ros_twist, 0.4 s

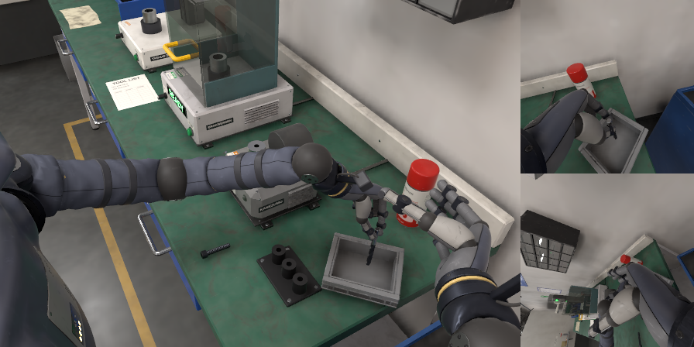R 566 -166 445, 0 100 8, 93 4 -38, 96, tips 15 -12 123, 21 106 124, 4 106 125, -13 107 122, -28 104 102. L 688 -15 153, 6 -42 -91, -99 -15 0, 0, tips 15 -36 124, 16 -55 126, 6 -45 63, -10 -43 56, -22 -42 51. Camera 201 -424 834, 36 66 -66, 88 -48 0

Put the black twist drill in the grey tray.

right_twist: {linear: {x: 0.000, y: 0.000, z: 0.000}, angular: {x: 0.00, y: 0.00, z: 0.00}}
right_gripper: {position: 0.096}
right_thumb: {thumb_x: 0.000, thumb_y: 0.000, thumb_z: 0.000}
right_index: {index_x: 0.000, index_y: 0.000, index_z: 0.000}
right_middle: {middle_x: 0.000, middle_y: 0.000, middle_z: 0.000}
right_ring: {ring_x: 0.000, ring_y: 0.000, ring_z: 0.000}
right_little: {little_x: 0.000, little_y: 0.000, little_z: 0.000}
left_twist: {linear: {x: -0.001, y: 0.001, z: -0.025}, angular: {x: 0.00, y: 0.00, z: 0.00}}
left_gripper: {position: 0.000}
left_thumb: {thumb_x: 0.000, thumb_y: 0.000, thumb_z: 0.000}
left_index: {index_x: 0.000, index_y: 0.000, index_z: 0.000}
left_middle: {middle_x: 0.000, middle_y: 0.000, middle_z: 0.000}
left_ring: {ring_x: 0.000, ring_y: 0.000, ring_z: 0.000}
left_little: {little_x: 0.000, little_y: 0.000, little_z: 0.000}
